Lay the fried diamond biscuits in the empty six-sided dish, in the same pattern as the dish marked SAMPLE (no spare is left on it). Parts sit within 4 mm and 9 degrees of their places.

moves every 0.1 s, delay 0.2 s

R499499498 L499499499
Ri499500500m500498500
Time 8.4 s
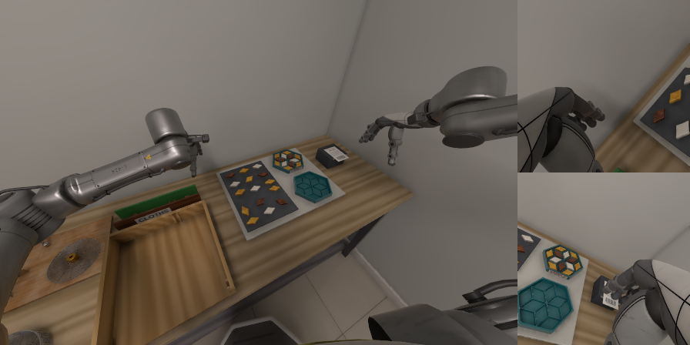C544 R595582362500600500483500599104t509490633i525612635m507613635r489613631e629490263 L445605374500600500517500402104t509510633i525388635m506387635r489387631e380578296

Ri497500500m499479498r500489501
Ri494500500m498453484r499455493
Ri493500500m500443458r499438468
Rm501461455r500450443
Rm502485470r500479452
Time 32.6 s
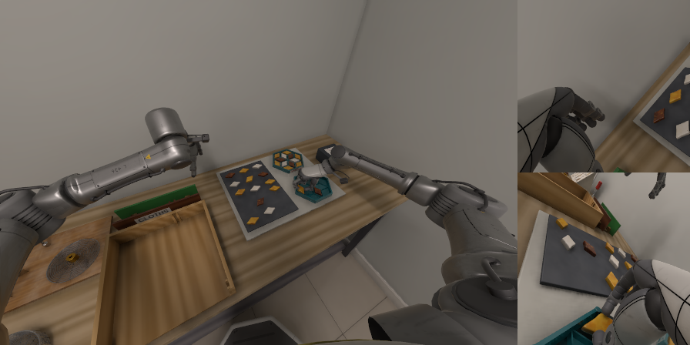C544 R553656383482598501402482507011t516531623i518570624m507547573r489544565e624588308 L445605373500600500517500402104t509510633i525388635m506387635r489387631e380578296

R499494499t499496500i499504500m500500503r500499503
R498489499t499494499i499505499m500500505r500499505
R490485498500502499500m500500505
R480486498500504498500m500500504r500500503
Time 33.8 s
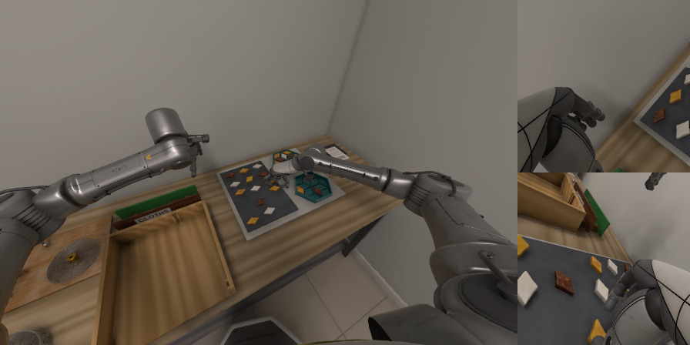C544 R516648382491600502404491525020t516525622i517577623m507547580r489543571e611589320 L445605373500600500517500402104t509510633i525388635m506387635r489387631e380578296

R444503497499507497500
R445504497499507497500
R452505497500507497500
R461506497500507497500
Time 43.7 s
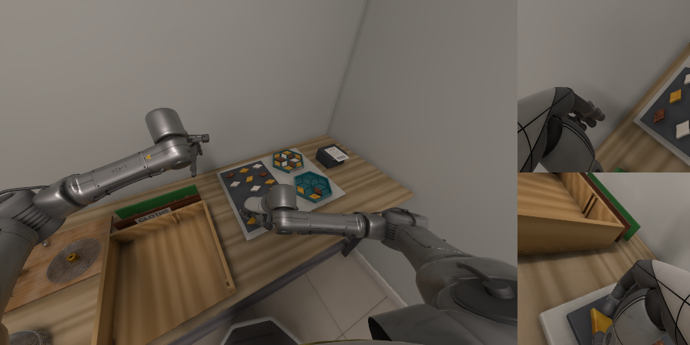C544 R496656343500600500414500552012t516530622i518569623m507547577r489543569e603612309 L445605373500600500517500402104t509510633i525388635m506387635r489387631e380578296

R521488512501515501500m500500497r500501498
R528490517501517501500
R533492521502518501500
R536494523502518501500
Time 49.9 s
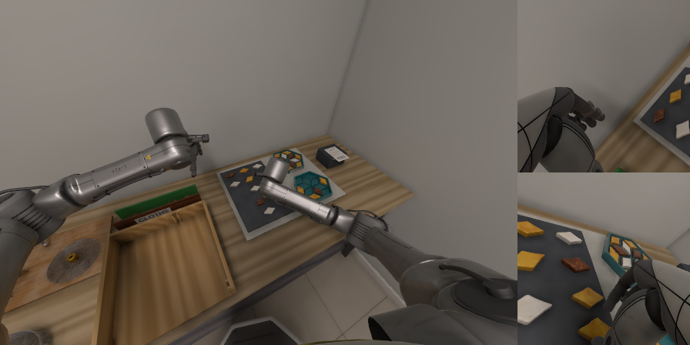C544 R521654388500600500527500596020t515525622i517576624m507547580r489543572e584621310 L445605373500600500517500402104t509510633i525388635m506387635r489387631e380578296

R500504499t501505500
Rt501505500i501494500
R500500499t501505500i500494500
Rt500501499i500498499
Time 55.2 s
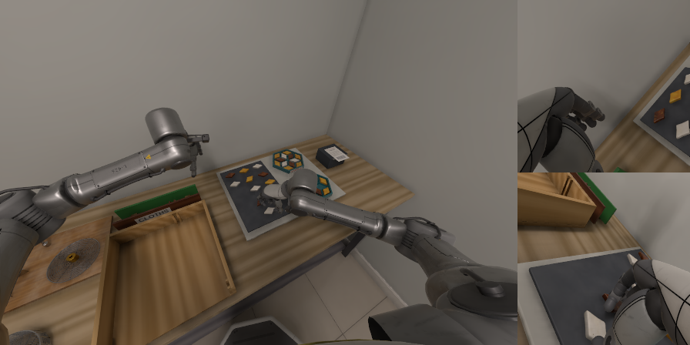C544 R514653355500600500415500553020t515525622i517576623m507547580r489543571e612613300 L445605373500600500517500402104t509510633i525388635m506387635r489387631e380578296

R500499499
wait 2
R500505499
R500510499t500502499i500499500
R500509499t501505500i500495501
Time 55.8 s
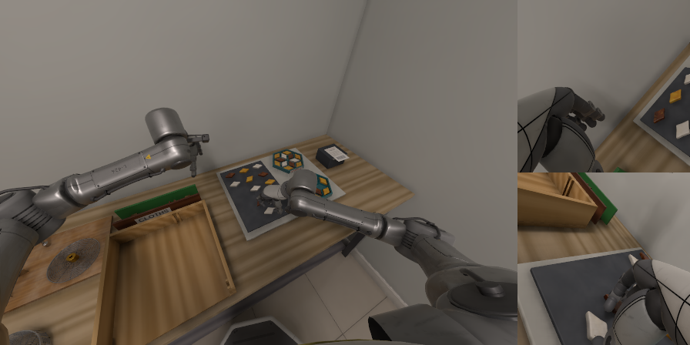C544 R514654355500600500416500554020t515525622i517576623m507547580r489543571e612614300 L445605373500600500517500402104t509510633i525388635m506387635r489387631e380578296

R500505499t501505500
Rt501505500i501495500
Rt501505500i501494500
Rt500501500i500498499
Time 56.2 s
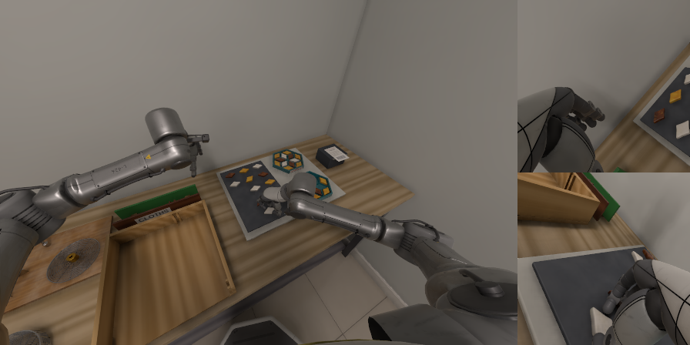C544 R514657355500600500416500554014t516530622i518572624m507547580r489543571e611615299 L445605373500600500517500402104t509510633i525388635m506387635r489387631e380578296

R500498499t500503499i500496498m500500498r500500498
R500494499m500500496r500500497
R501489500t501504499i501496499r500500497
R507485504500503500500m500500497r500500497
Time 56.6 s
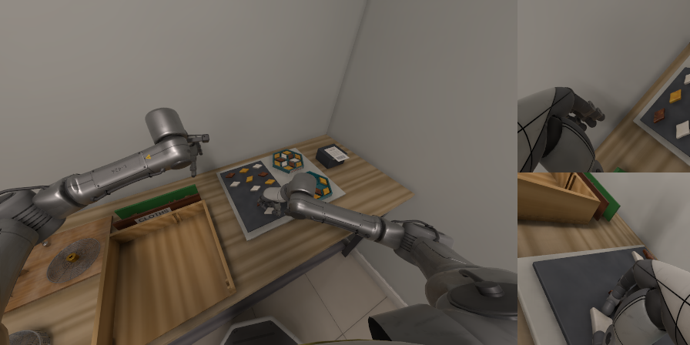C544 R514657355500600500416500554012t516531622i518570624m507547579r489543570e611615299 L445605373500600500517500402104t509510633i525388635m506387635r489387631e380578296

R515483508500506499500m500500497r500501497
R527485515499509498500m500500497
R537488521498510498500
R544492525498511498500
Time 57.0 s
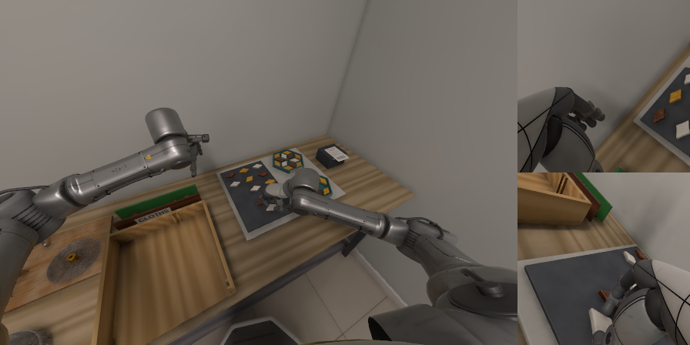C544 R518651358501600500419501558011t516531622i518570624m507547574r489544566e615611300 L445605373500600500517500402104t509510633i525388635m506387635r489387631e380578296

R547494526499511498500
R548496527499511498500
R548497527499511498500
R548499527499511498500
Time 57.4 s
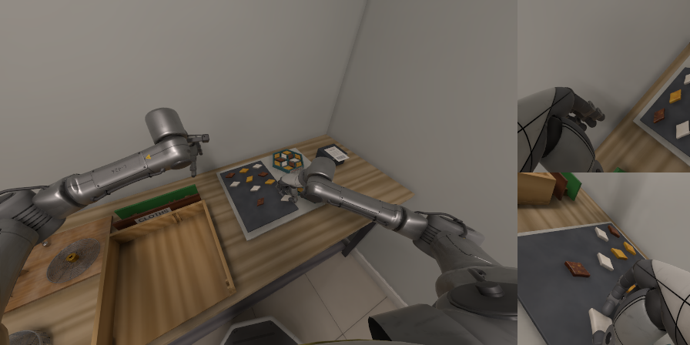C544 R537648369503600496429505571011t516531622i518570624m507547573r489544565e623603298 L445605373500600500517500402104t509510633i525388635m506387635r489387631e380578296

R548500527499511498500
R548501527498511499500
R546503526498511499500
R541504523499511498500
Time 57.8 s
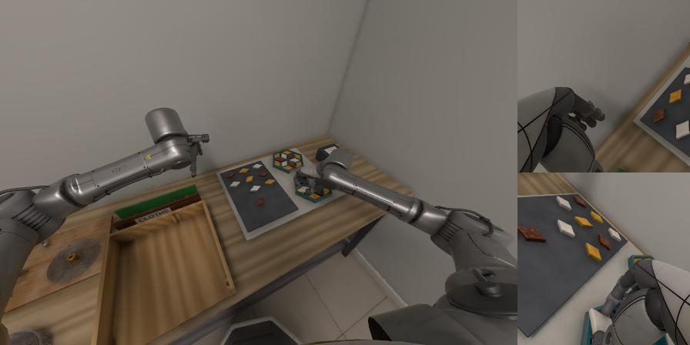C544 R558648381505600493442508581011t516531622i518570624m507547573r489544565e628597297 L445605373500600500517500402104t509510633i525388635m506387635r489387631e380578296

R532506518499510498500
R522506512499508498500
R512506507500506499500
R505503503500503499500
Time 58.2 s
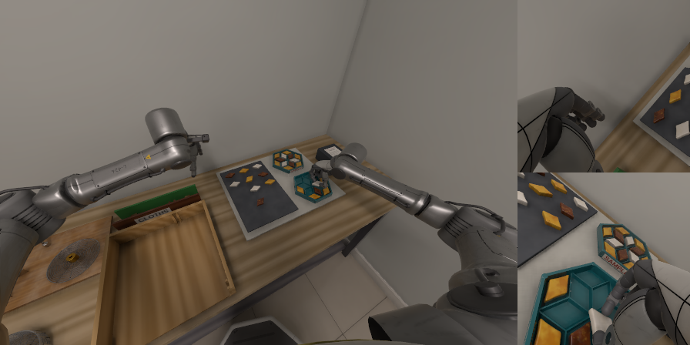C544 R574651390504599489455512589011t516531622i518570624m507547573r489544565e629596297 L445605373500600500517500402104t509510633i525388635m506387635r489387631e380578296

hold
hold
hold
hold
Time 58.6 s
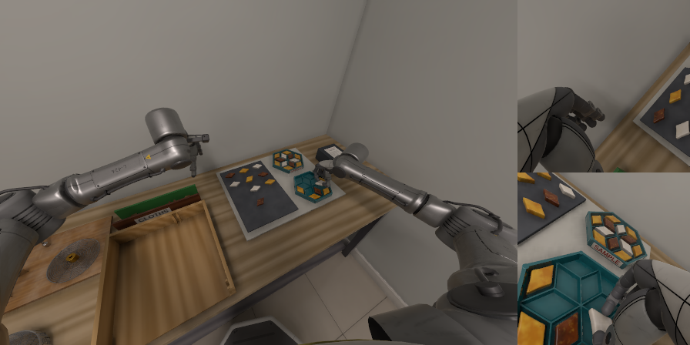C544 R577652391505599489459512590011t516531622i518570624m507547573r489544565e629596297 L445605373500600500517500402104t509510633i525388635m506387635r489387631e380578296

hold
R498499498
hold
R498498499
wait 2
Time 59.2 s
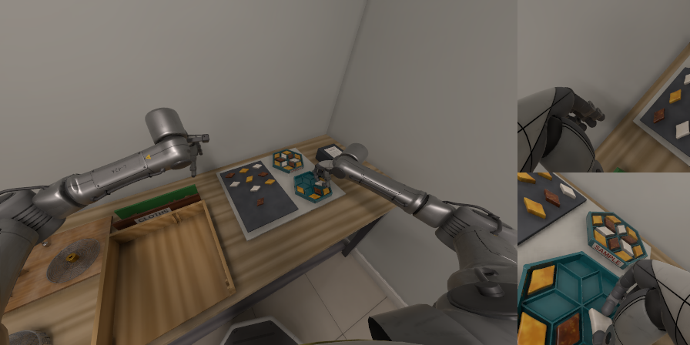C544 R576652391505599489459512590011t516531622i518570624m507547573r489544565e628596297 L445605373500600500517500402104t509510633i525388635m506387635r489387631e380578296

R499504499
R500509499500501500500i500497499r500500499
R500510498t500501500i500499500r500500499
R500506498t500499500i500501500r500500501
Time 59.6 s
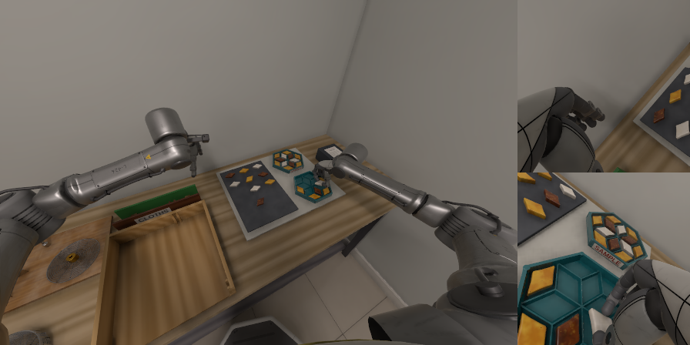C544 R576654391505599489459512590011t516531622i518570624m507547573r489544565e628597297 L445605373500600500517500402104t509510633i525388635m506387635r489387631e380578296

R499502499r500500501
Rt500498500i500501500
R499494499t499496500i499505500m500500503r500499503
R498489499t499495500i499506500m500500505r500499504
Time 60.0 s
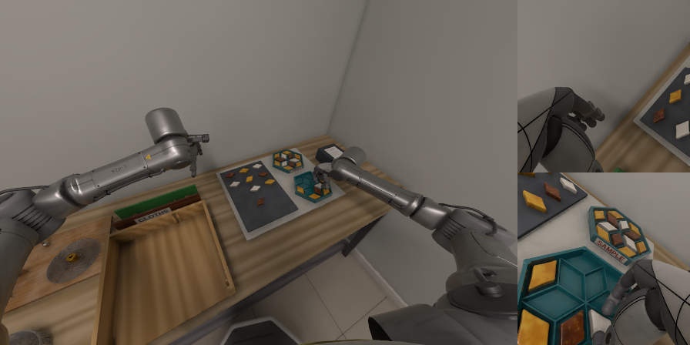C544 R576656391505599488459513591013t516530622i518571624m507547573r489544566e627598297 L445605373500600500517500402104t509510633i525388635m506387635r489387631e380578296

R490486500501500500500m500500505r500500504
R480486501502500500500m499500504
R465488503502500501500r500500502
R453491504502500501500m500500501
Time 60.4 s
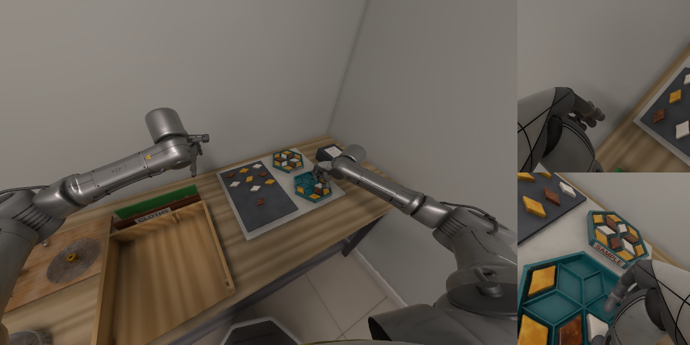C544 R573652392505599489459512591020t516525622i517577624m507547578r489544570e626598299 L445605373500600500517500402104t509510633i525388635m506387635r489387631e380578296

R447493505
R444494506502500501500
R443496506502500501500
R443498505502500501500
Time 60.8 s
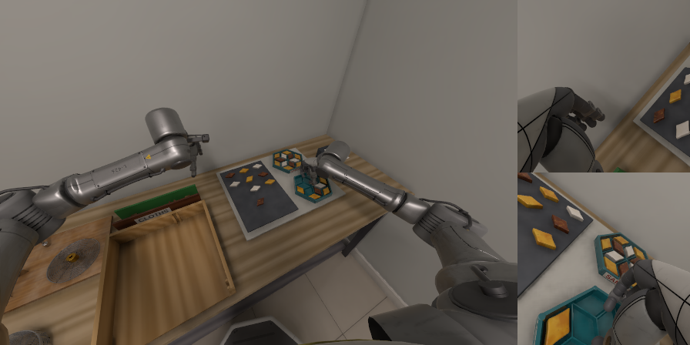C544 R554649394504600492459509591021t515525622i517577624m507547580r489543571e615603307 L445605373500600500517500402104t509510633i525388635m506387635r489387631e380578296

R443499505502500501500
R443499505503500501500
R443500505
R444501505502500501500e456504518
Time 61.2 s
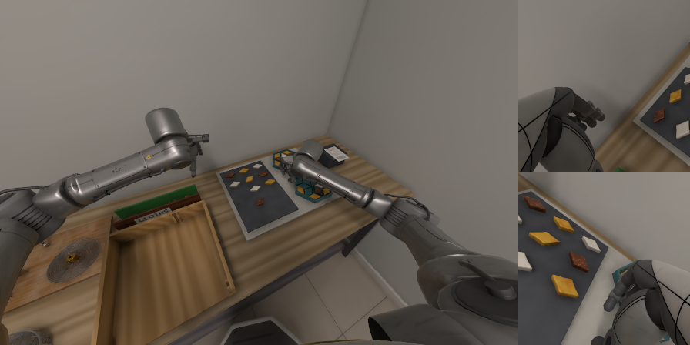C544 R530649397502600494459506591021t515525622i517577624m507547580r489543571e598608315 L445605373500600500517500402104t509510633i525388635m506387635r489387631e380578296

R444502506503500501500
R445504506503500501500
R452505504502500501500
R461506503502500501500
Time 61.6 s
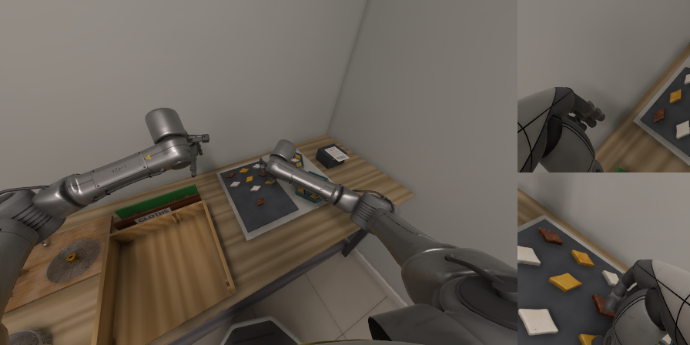C544 R506650400502600497459503591021t515525622i517577624m507547580r489543571e580610321 L445605373500600500517500402104t509510633i525388635m506387635r489387631e380578296

R474506502502500501500
R485506500502500501500
R494503500
R499501499
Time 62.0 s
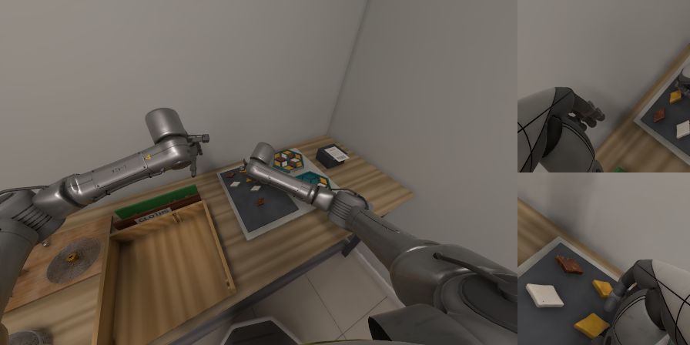C544 R491653402501600499459501591021t515525622i517577624m507547580r489543571e569611323 L445605373500600500517500402104t509510633i525388635m506387635r489387631e381578296

hold
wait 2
R501499499
R502499499
hold
